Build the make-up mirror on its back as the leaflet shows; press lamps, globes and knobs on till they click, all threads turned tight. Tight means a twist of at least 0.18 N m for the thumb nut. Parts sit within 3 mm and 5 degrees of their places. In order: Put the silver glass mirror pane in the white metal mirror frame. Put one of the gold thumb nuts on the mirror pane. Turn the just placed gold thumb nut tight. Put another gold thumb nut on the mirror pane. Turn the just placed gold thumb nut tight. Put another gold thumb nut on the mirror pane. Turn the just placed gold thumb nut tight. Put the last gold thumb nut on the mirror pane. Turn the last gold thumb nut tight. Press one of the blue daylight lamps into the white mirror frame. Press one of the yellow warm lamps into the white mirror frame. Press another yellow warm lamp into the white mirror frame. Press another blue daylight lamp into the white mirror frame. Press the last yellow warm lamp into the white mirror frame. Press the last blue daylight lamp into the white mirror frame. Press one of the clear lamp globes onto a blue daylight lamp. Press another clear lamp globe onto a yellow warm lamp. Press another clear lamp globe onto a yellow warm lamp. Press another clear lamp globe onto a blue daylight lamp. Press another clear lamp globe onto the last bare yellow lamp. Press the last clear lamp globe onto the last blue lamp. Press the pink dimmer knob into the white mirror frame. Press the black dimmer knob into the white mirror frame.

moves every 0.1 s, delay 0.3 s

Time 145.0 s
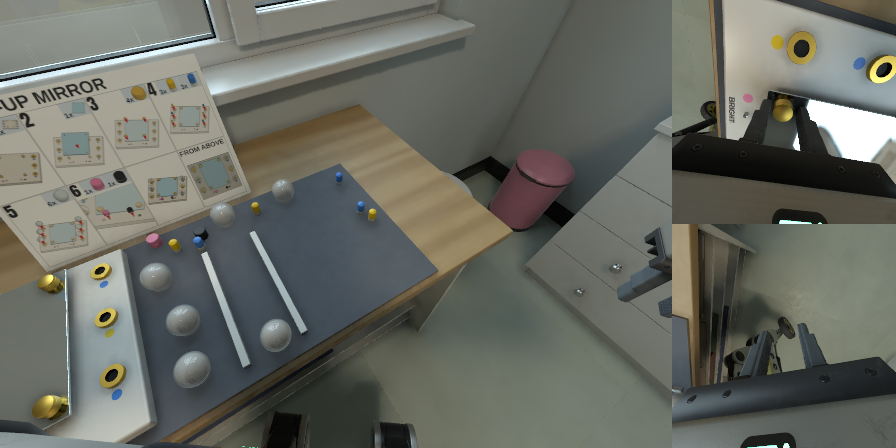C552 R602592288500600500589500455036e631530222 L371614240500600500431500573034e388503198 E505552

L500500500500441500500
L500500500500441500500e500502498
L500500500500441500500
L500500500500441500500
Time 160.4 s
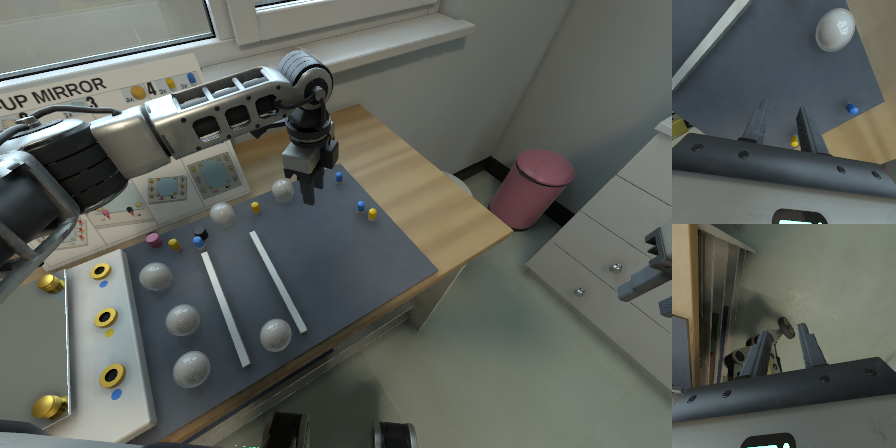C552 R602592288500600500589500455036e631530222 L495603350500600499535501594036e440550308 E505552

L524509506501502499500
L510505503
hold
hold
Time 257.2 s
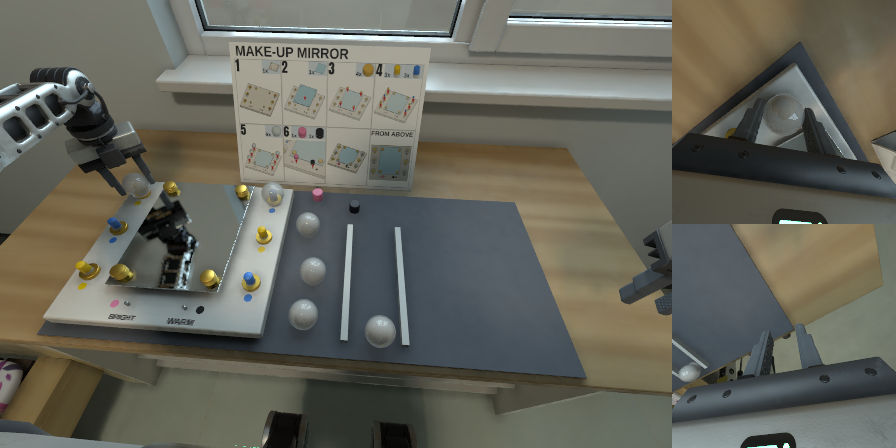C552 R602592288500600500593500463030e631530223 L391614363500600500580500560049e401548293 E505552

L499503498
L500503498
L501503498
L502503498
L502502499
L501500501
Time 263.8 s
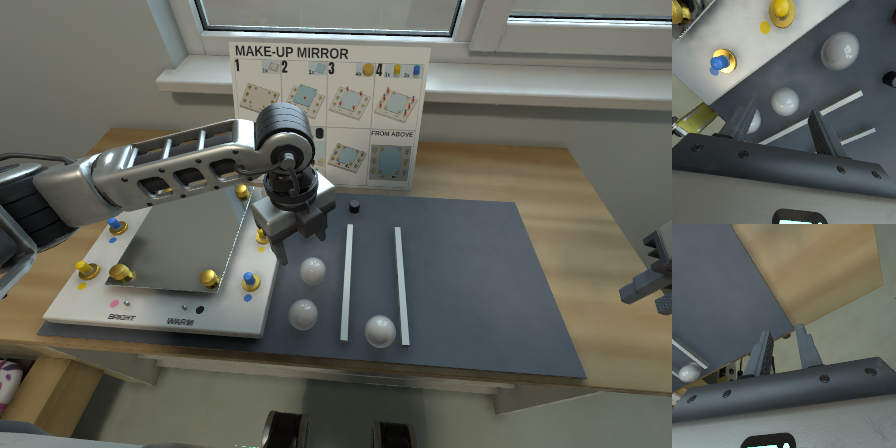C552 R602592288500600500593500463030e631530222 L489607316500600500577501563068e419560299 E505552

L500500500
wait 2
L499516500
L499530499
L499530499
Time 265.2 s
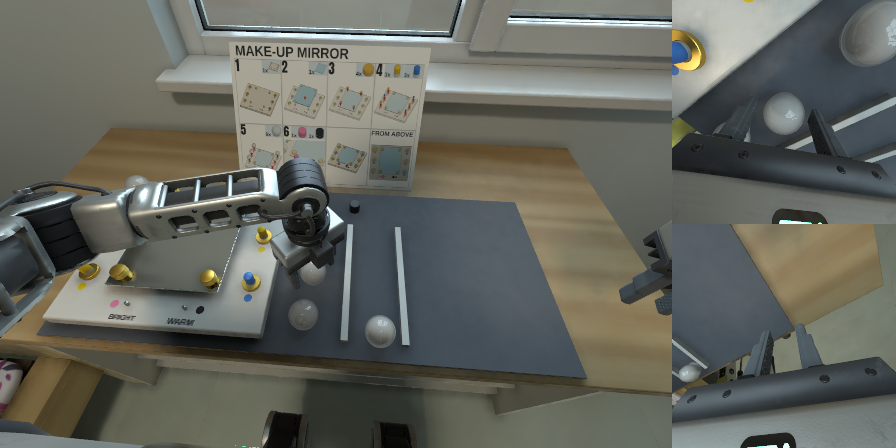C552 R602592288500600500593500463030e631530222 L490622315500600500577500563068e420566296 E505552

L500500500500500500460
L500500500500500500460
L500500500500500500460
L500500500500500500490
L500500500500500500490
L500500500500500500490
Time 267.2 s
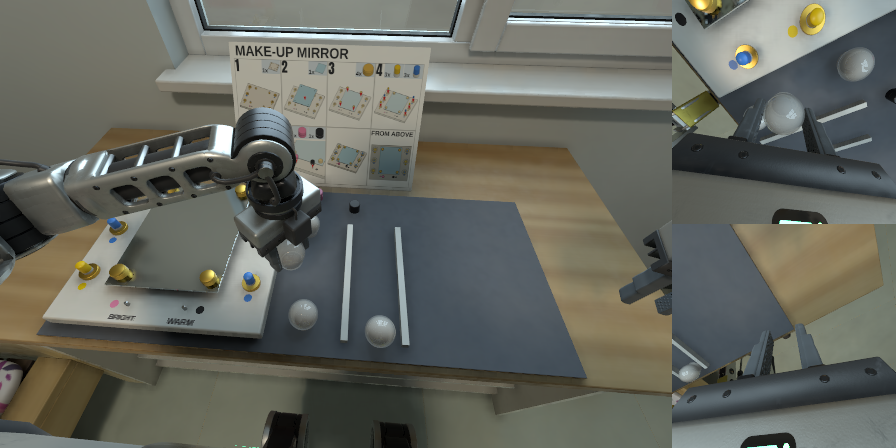C552 R602592288500600500593500463030e631530222 L480602312500600500566500576048e410558295 E505552

L486509496
hold
hold
L500500500
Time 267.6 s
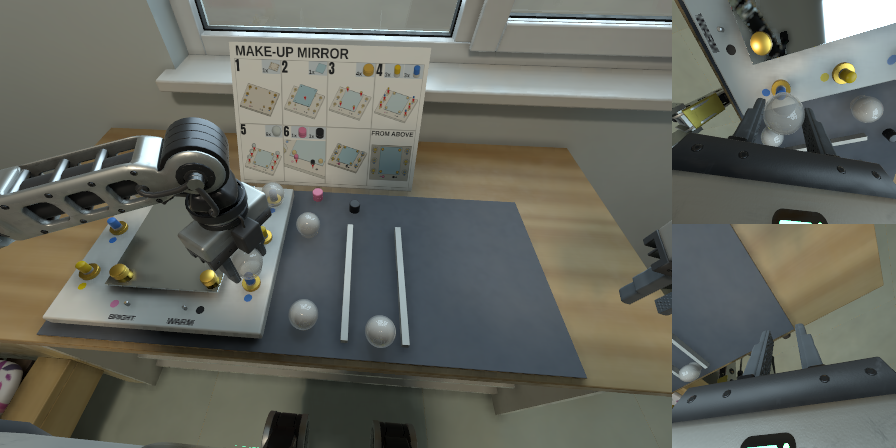C552 R602592288500600500593500463030e631530222 L464604308500600500552500585048e396556285 E505552

L500501500
L500510500
L501519500
L501519500
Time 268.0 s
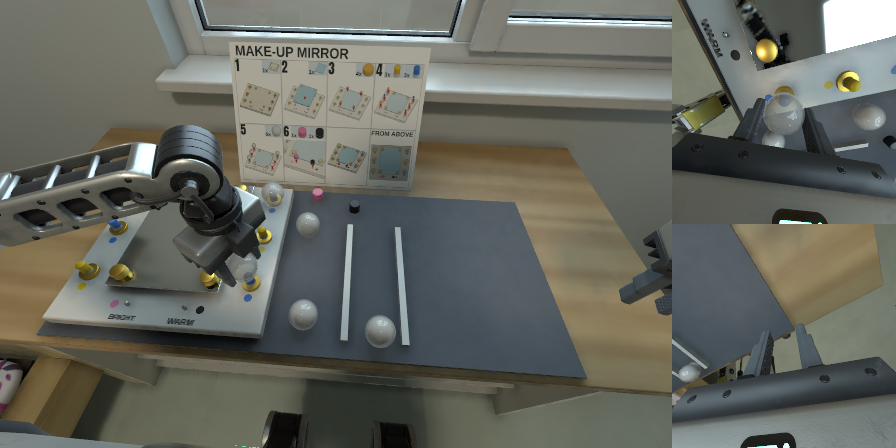C552 R602592288500600500593500463030e631530222 L463605308500600500551500586048e395556284 E505552

L501514500
L500510500
L500507500
L500504500
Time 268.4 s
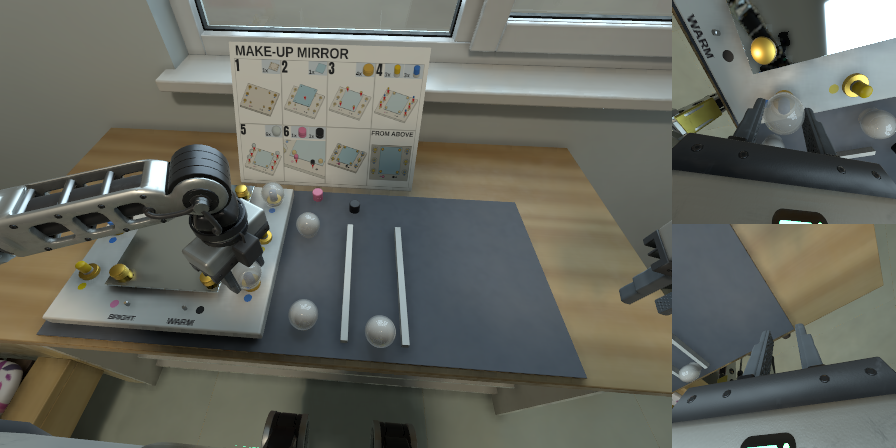C552 R602592288500600500593500463030e631530222 L463613308499600500551500586048e396559283 E505552

hold
hold
hold
L500503500
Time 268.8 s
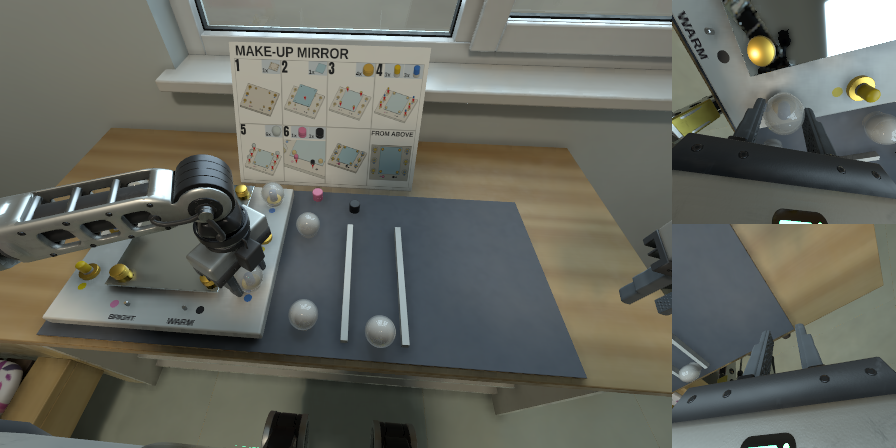C552 R602592288500600500593500463030e631530222 L463615308500600500551500586048e396559283 E505552

L500507500
L500508500
L500508500
hold
hold
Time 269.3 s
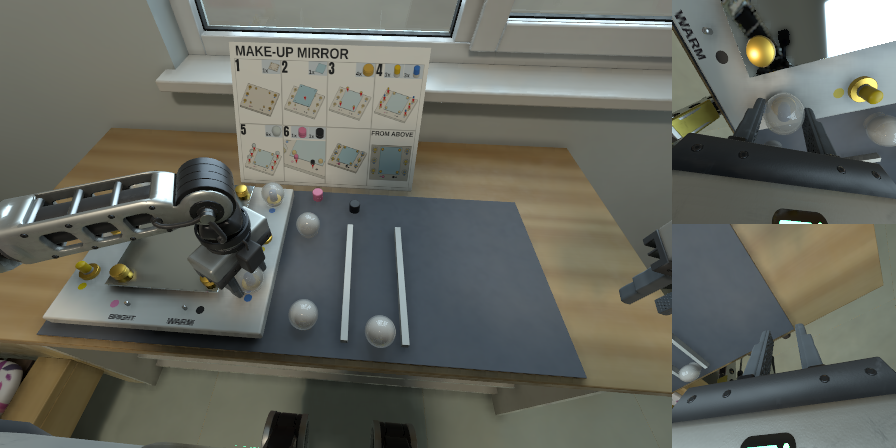C552 R602592288500600500593500463030e631530223 L463616308500600500551500586048e396560283 E505552

hold
L500504500
L500501500
L500498500
L500497500
L500497501
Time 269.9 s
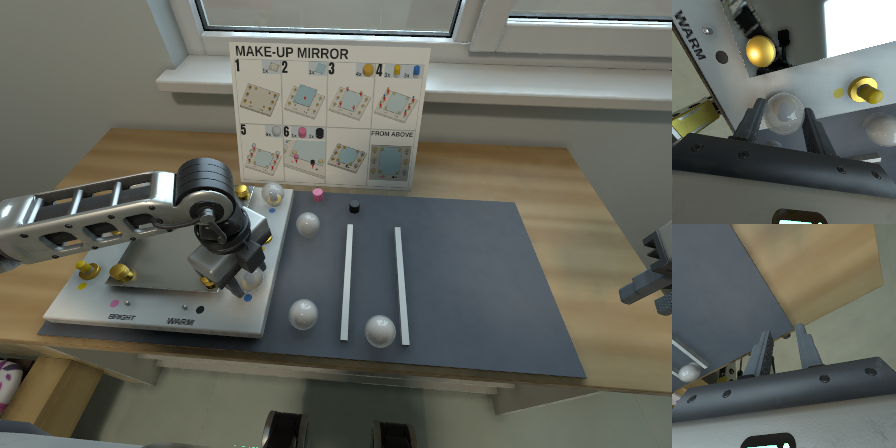C552 R602592288500600500593500463030e631530223 L463616308500600500551500586048e396560282 E505552

hold
hold
hold
L500485500
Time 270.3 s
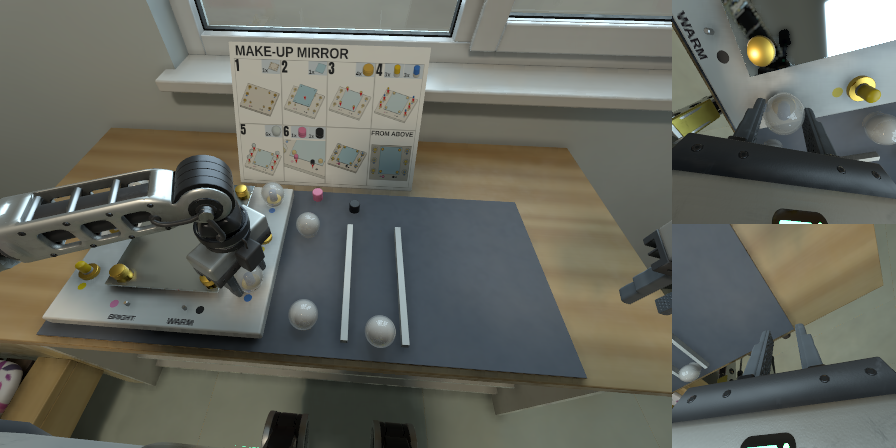C552 R602592288500600500593500463030e631530222 L463615308500600500551500586048e396559283 E505552

L500472502
L501470512500498500500
L502477524499497500500
L503486539499496500500
L503496549500496500500
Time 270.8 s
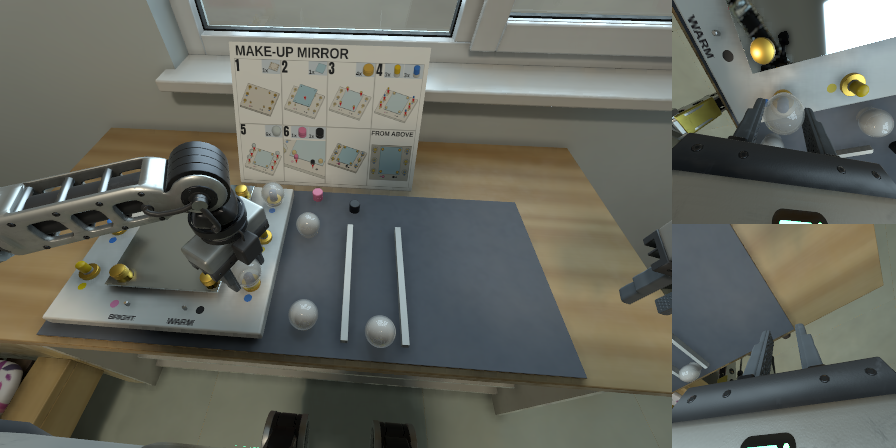C552 R602592288500600500593500463030e631530222 L463609308500600500551500586048e396557284 E505552

L503505545501496500500
L503511534501496500500
L501509519
hold
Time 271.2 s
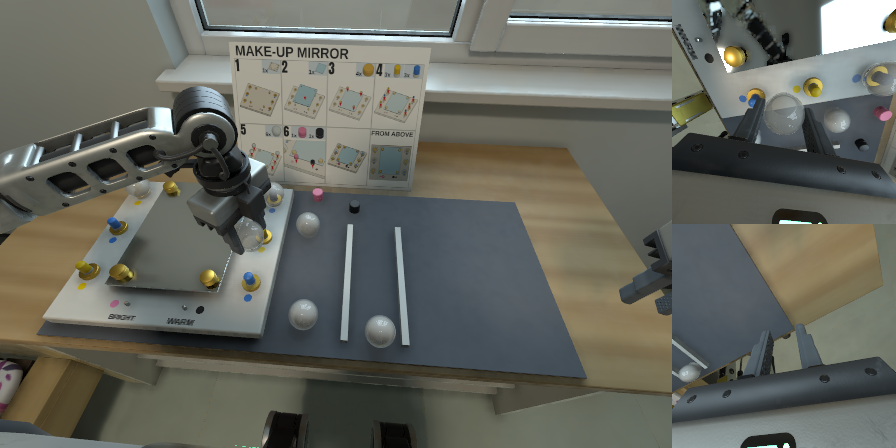C552 R602592288500600500593500463030e631530222 L464602324500600499546501589048e401555290 E505552

hold
hold
L500511500
L500520500
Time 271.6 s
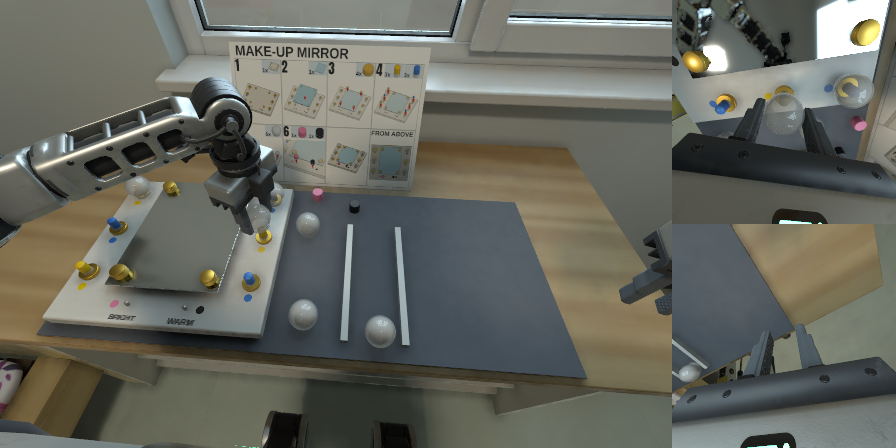C552 R602592288500600500593500463030e631530222 L465605333500600499543501590048e405555293 E505552

L500520500
L500514500
L500510500
L501508500
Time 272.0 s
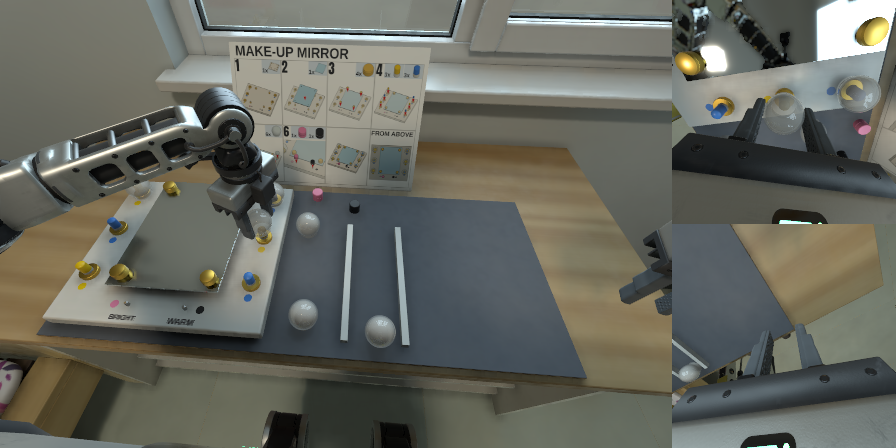C552 R602592288500600500593500463030e631530222 L465611333500600500543501590048e405558292 E505552

hold
hold
hold
hold
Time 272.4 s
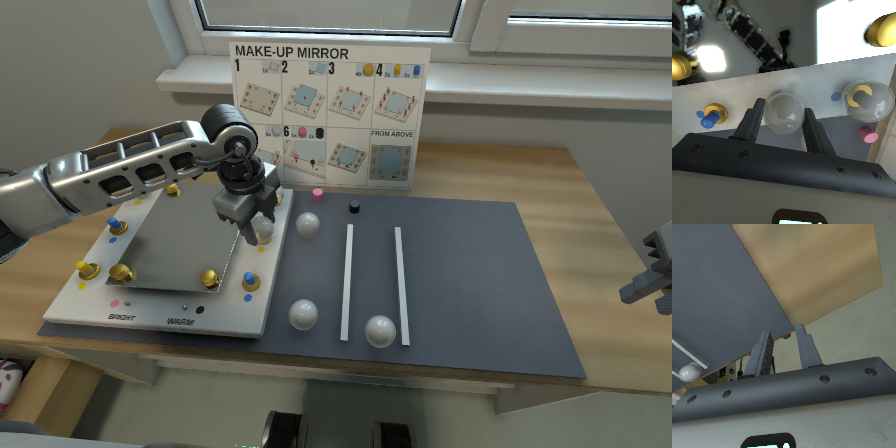C552 R602592288500600500593500463030e631530222 L465615333500600500543501590048e406559292 E505552

L500504500
L500508500
L500509500
L500510500
L499511500
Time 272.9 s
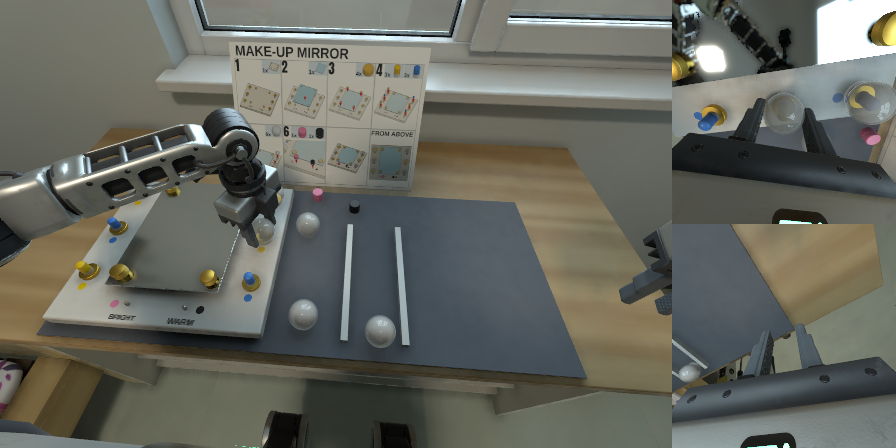C552 R602592288500600500593500463030e631530223 L465616333500600500543500590048e406559292 E505552

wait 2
L500506500
L499501500
L500498500
L500497500
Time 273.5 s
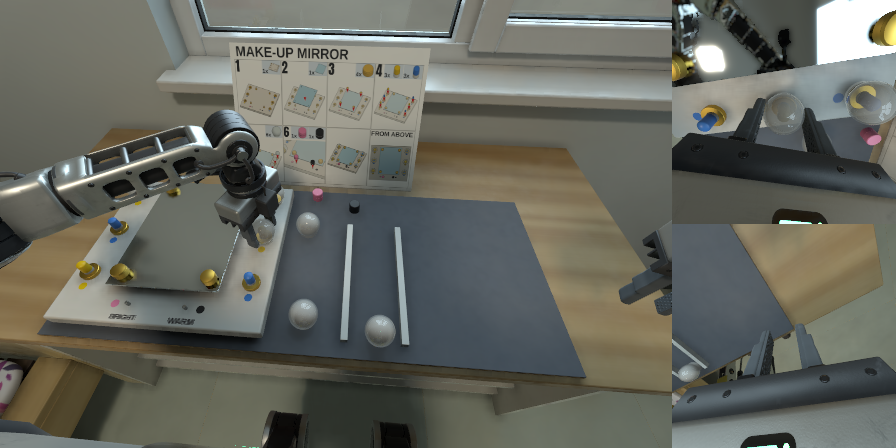C552 R602592288500600500593500463030e631530223 L465616333500600500543500590048e406559292 E505552

L500497500
hold
hold
hold
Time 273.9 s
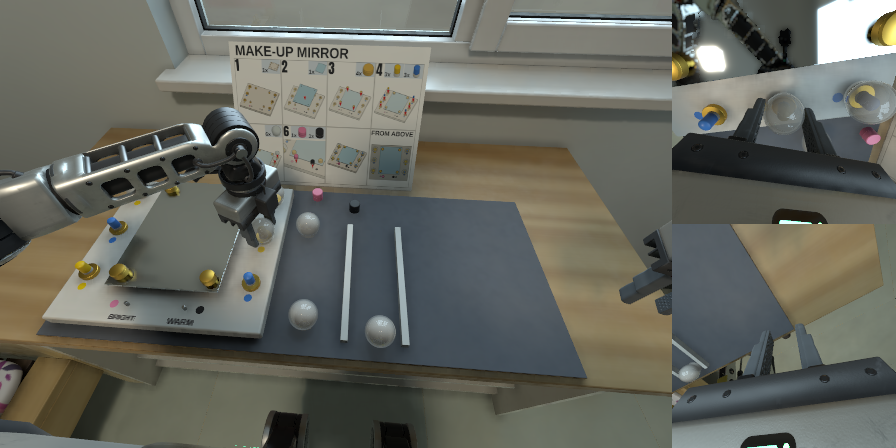C552 R602592288500600500593500463030e631530222 L465615333500600500543500590048e406559292 E505552

L500485500
L498472500
L487471501
L473478502
L459485503
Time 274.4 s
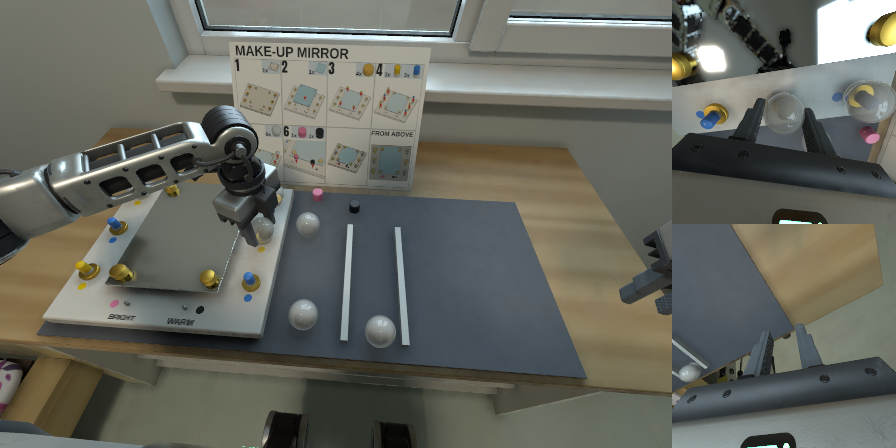C552 R602592288500600500593500463030e631530222 L465613333500600500543500590048e405558292 E505552

L448491503
L444496504
L444499505
L444500505
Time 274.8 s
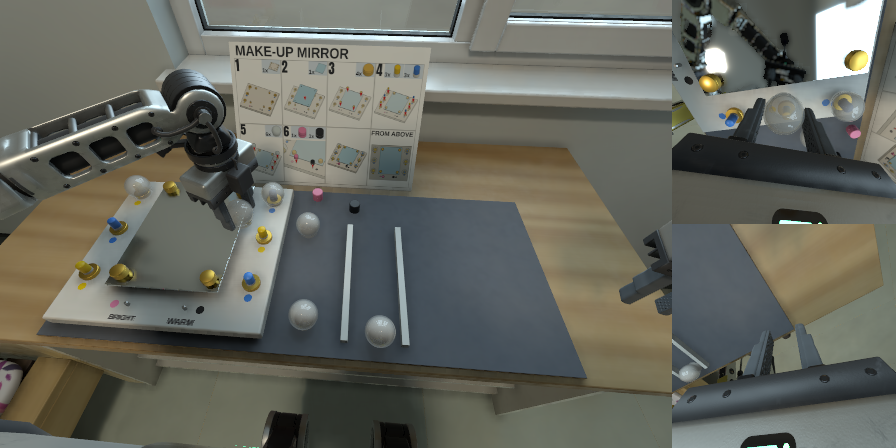C552 R602592288500600500593500463030e631530222 L451602334500600500543500590048e394551286 E505552

L443500504
L443500504
L444501505
L444503504
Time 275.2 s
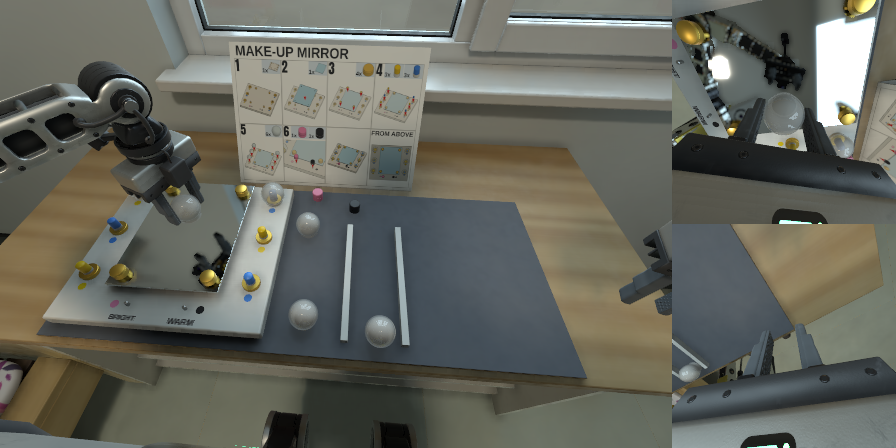C552 R602592288500600500593500463030e631530222 L427601336500600500543500590048e384546275 E505552

L446505504
L454508503
L465511503
L480508502
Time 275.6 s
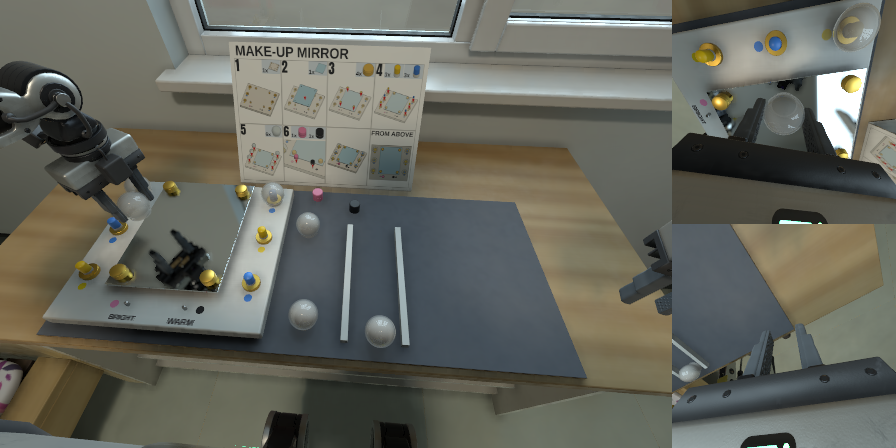C552 R602592288500600500593500463030e631530222 L405602337500600500543500590048e381543270 E505552

hold
hold
hold
hold
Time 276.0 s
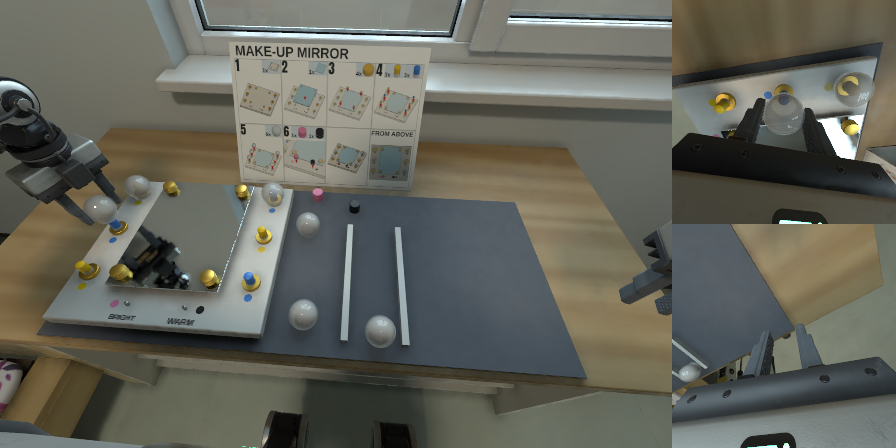C552 R602592288500600500593500463030e631530222 L390605338500600500543500590048e380543268 E505552

hold
L500510500
L500520499
L500520499
L500514500
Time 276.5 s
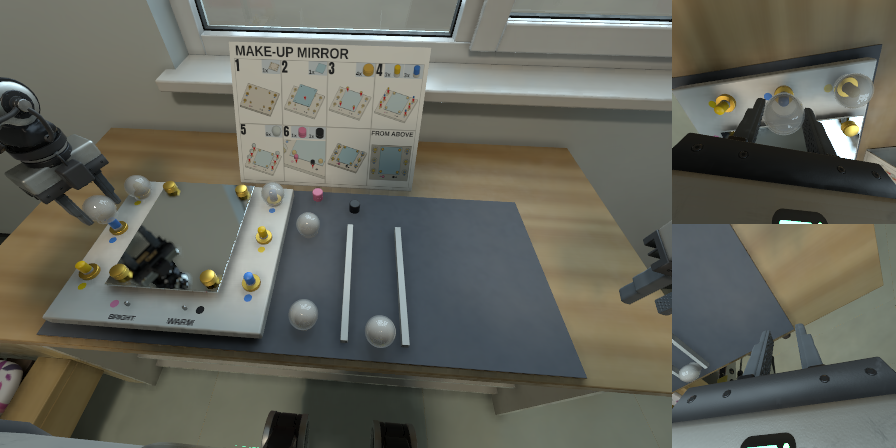C552 R602592288500600500593500463030e631530222 L390605338499600500543501590048e379543268 E505552

L500510500
L500508499
L500504500
hold
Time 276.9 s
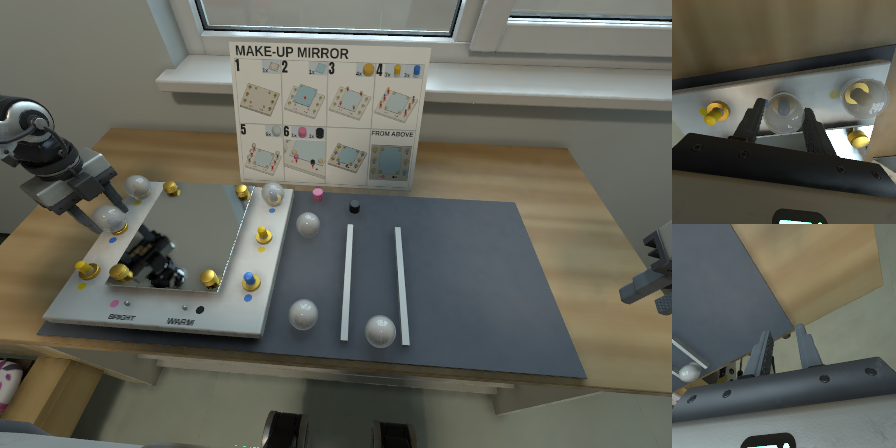C552 R602592288500600500593500463030e631530222 L390613338500600500543501590048e380545268 E505552

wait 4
L501499500
hold
hold
hold
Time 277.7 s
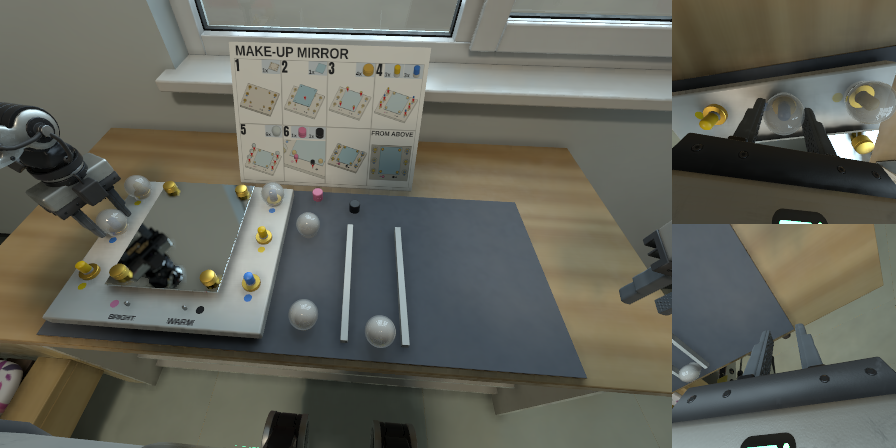C552 R602592288500600500593500463030e631530222 L390615338499600500543501590048e380546268 E505552

L499505500
L499509500
L500510500
L500511500
L500512500500500499500
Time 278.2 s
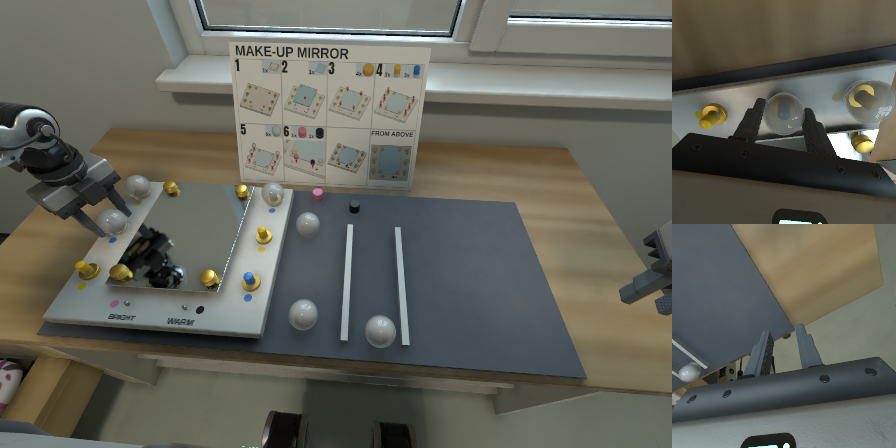C552 R602592288500600500593500463030e631530222 L390615338499600500543500590048e380546268 E505552

hold
hold
L500506499500500500500
L500500499
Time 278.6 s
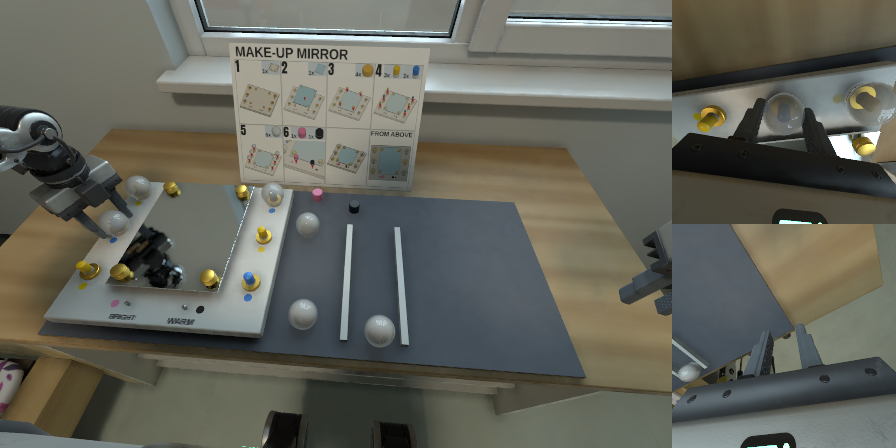C552 R602592288500600500593500463030e631530223 L389616339500600500543500590048e380546269 E505552

L501498500
L501496500
hold
hold
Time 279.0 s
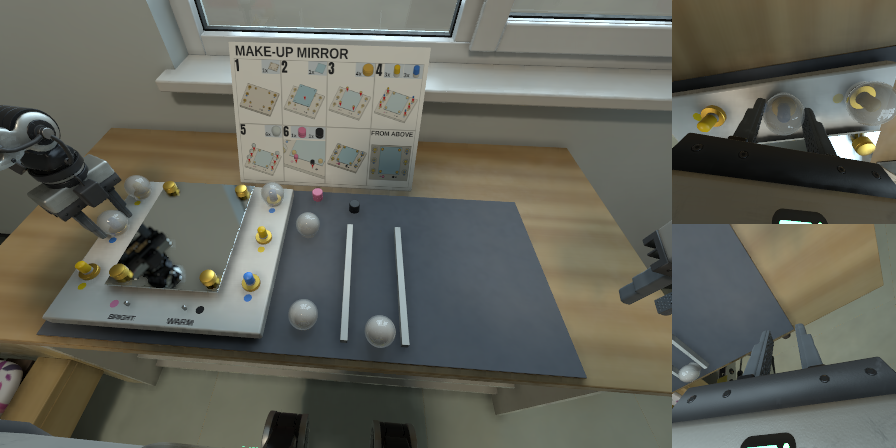C552 R602592288500600500593500463030e631530222 L390616338500600500543500590048e380546268 E505552

hold
L499485500
L499472498
L499470488500497500500
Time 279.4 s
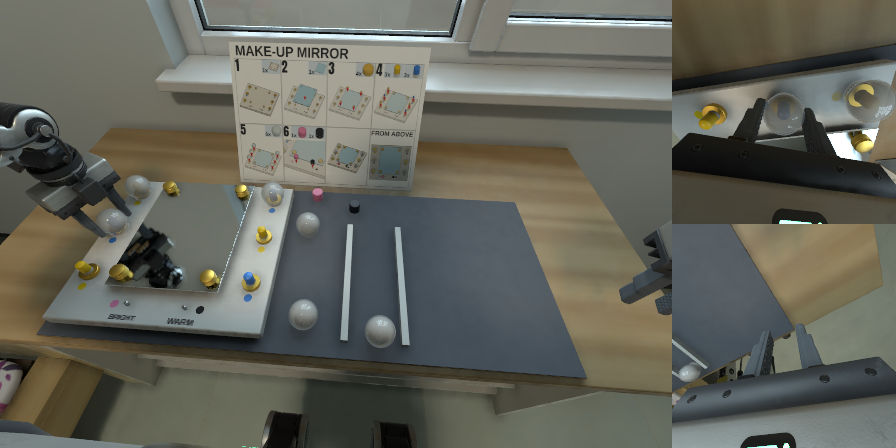C552 R602592288500600500593500463030e631530222 L390615338500600500543500590048e380545268 E505552

L499477475500494500500
L497486461500492500500
L496495452499491500500
L497505455499492499500
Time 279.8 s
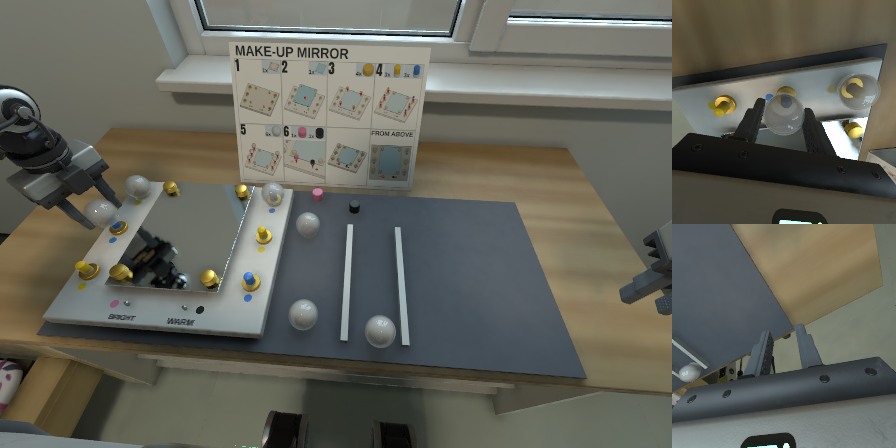C552 R602592288500600500593500463030e631530222 L390605335500600500541500591048e377540262 E505552

L498511465499493499500
L499509481
hold
L500501500500500500500
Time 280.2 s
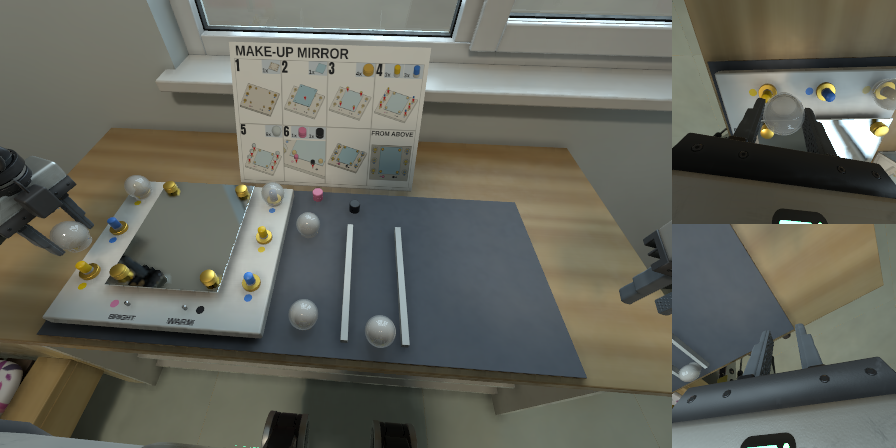C552 R602592288500600500593500463030e631530223 L388604316500600500529500596048e372530247 E505552

L499500500
hold
L500501500
L500511500
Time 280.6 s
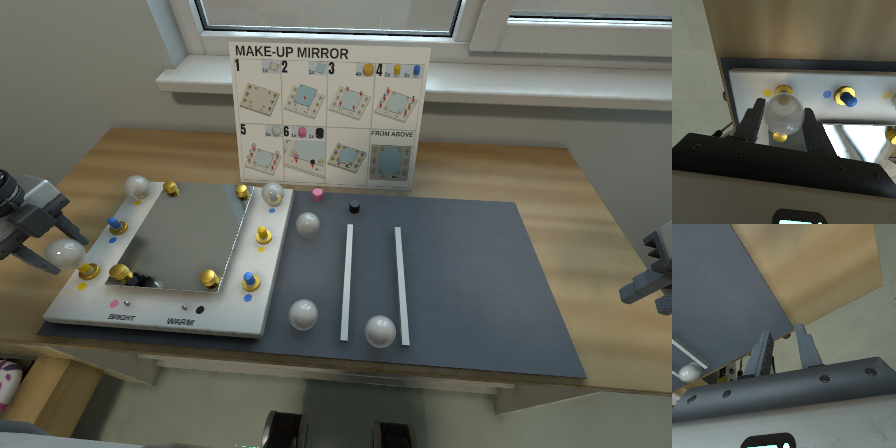C552 R602592288500600500593500463030e631530222 L388605313500600500527500596048e372529246 E505552

L500520500
L500519500
L500514500
L500510500
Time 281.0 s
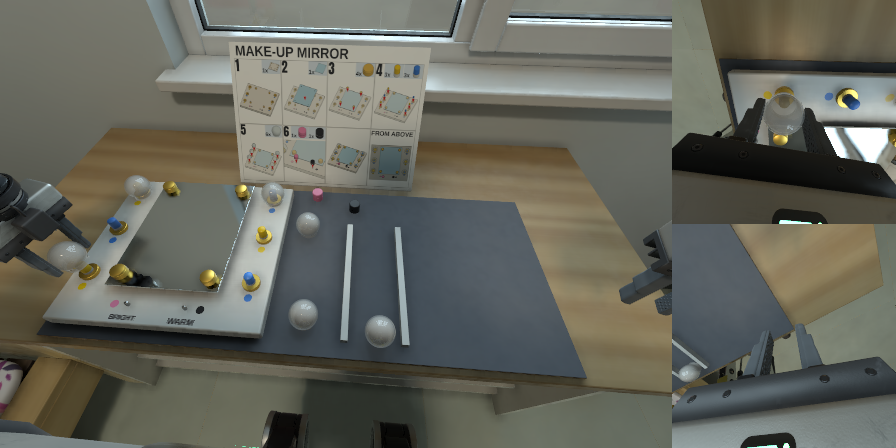C552 R602592288500600500593500463030e631530222 L388608313500600500527500596048e372530247 E505552

L500507500
L500504500
hold
hold
